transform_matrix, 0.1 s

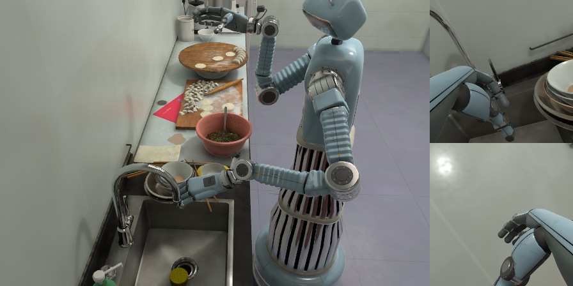R 517 1 1360, 53 82 -19, 84 -50 19, 108, tips 16 23 126, 25 155 127, 7 155 127, -11 156 122, -28 156 103. L 391 474 912, 19 -21 -96, -87 -49 -7, 39, tips 16 -62 127, 25 -117 127, 6 -118 127, -11 -119 122, -27 -121 106. Camera 1 1304 1841, 28 -75 -60, -94 -35 0
right matrix: -0.067 0.843 0.534 0.517 0.260 -0.502 0.825 0.001 0.963 0.194 -0.186 1.360; gripper: 0.108; thumb: 0.016 0.023 0.126; index: 0.025 0.155 0.127; middle: 0.007 0.155 0.127; ring: -0.011 0.156 0.122; little: -0.028 0.156 0.103
left matrix: 0.459 -0.867 0.192 0.391 -0.845 -0.493 -0.207 0.474 0.274 -0.068 -0.959 0.912; gripper: 0.039; thumb: 0.016 -0.062 0.127; index: 0.025 -0.117 0.127; middle: 0.006 -0.118 0.127; ring: -0.011 -0.119 0.122; little: -0.027 -0.121 0.106

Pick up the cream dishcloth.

left matrix: 0.349 -0.920 0.179 0.410 -0.898 -0.383 -0.216 0.433 0.267 -0.086 -0.960 0.932; gripper: 0.040; thumb: 0.016 -0.061 0.127; little: -0.027 -0.122 0.106
